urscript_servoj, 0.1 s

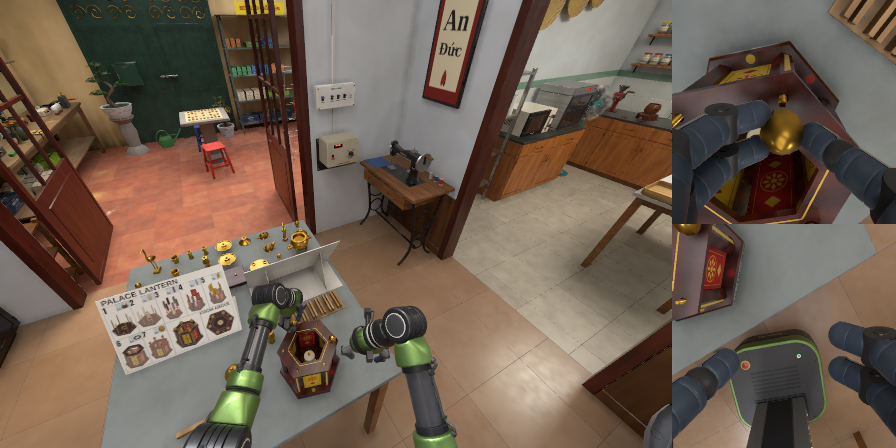R joints -5 -3 121 38 -99 109, 463 -128 1096, 17 -2 -99, -9 -100 0, 53, tips 0 -36 145, 12 35 146, -12 34 146. L joints -11 21 76 21 -63 145, 642 79 1007, 0 0 -100, 75 -66 0, 17, tips 0 18 145, 12 -16 147, -12 -15 146. Torso joints 822. Base. Head -6 38. Camera 120 -10 1841, 78 -9 -62, -11 -99 0
servoj([-0.0791, -0.0527, 2.1200, 0.6628, -1.7223, 1.9002]) # right
rq_move(148) # right
set_thumb([0.000, -0.036, 0.145]) # right
set_index([0.012, 0.035, 0.146]) # right
set_middle([-0.012, 0.034, 0.146]) # right
servoj([-0.1874, 0.3673, 1.3252, 0.3730, -1.0926, 2.5389]) # left
rq_move(221) # left
set_thumb([0.000, 0.018, 0.145]) # left
set_index([0.012, -0.016, 0.147]) # left
set_middle([-0.012, -0.015, 0.146]) # left
set_torso([0.822])
set_base([0.000, 0.000, 0.0000])
set_head([-0.1104, 0.6601])

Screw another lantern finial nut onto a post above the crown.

rq_move(147) # right
set_index([0.012, 0.035, 0.147]) # right
set_middle([-0.012, 0.035, 0.146]) # right
servoj([-0.1800, 0.3744, 1.3041, 0.3802, -1.0819, 2.5256]) # left
rq_move(251) # left
set_thumb([0.000, 0.010, 0.142]) # left
set_index([0.012, -0.009, 0.144]) # left
set_middle([-0.012, -0.011, 0.144]) # left
set_base([0.000, 0.000, 0.0002])
